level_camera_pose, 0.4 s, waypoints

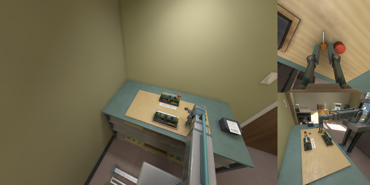R 458 807 426, 0 100 0, 96 0 30, 21. Base. Camera 844, 0 69 73, 100 0 0
R615702356500600500596500530021 B500500500

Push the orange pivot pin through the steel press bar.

R615704356501600500596499530021
